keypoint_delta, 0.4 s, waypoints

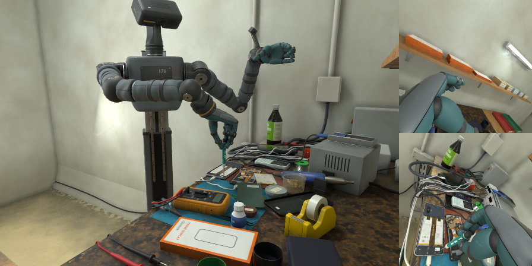R 76 219 809, 11 99 8, 85 -14 52, 2, tips 15 38 123, 24 56 126, 6 53 124, -11 43 57, -22 42 52. L 250 -70 923, -39 24 -89, -87 23 44, 96, tips 15 12 123, 21 -106 124, 4 -106 125, -13 -107 122, -28 -104 102. Camera 342, 0 22 98, 100 1 0

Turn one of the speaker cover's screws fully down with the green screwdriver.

R499501503504500499500502489t499508498i498494498m500498499r500500500l500500500 L500500500501500500501500500
